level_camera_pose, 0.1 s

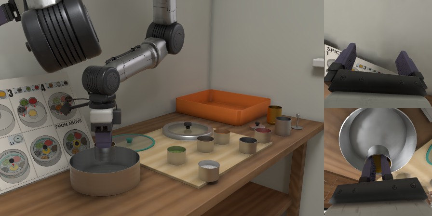R -155 323 862, 0 100 0, -7 0 100, 16. L -389 -11 932, -84 27 47, 46 -12 88, 94. Base. Camera 429, 0 25 97, 100 0 0
R461581465500600500493500600016 L403497483416527547546488588094 B500500500

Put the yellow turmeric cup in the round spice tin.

R461584465500600500493500600019
